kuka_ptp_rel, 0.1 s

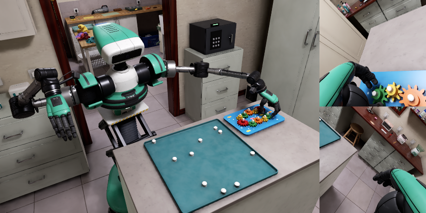R joints 105 100 -51 126 -84 95 -149, 359 -381 1148, 0 -1 -100, 100 -8 0, 96, tips 15 -12 123, 21 106 124, 4 106 125, -13 107 122, -28 104 102. L joints 74 67 -54 61 65 -60 18, 605 598 916, 1 0 -100, -90 -43 -1, 36, tips 15 -21 125, 24 -72 126, 6 -72 125, -10 -40 66, -21 -39 59. Torso joints 212. Base. Camera 1177 -467 1665, -72 45 -52, 57 82 -7

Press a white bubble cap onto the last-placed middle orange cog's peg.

R: PTP_REL {A1 -0.09, A2 0.06, A3 -0.13, A4 0.07, A5 -0.06, A6 -0.15, A7 0.01}
L: PTP_REL {A1 1.35, A2 -0.33, A3 -0.24, A4 0.09, A5 0.33, A6 -1.04, A7 -0.93}
L: GRIP(36.6)
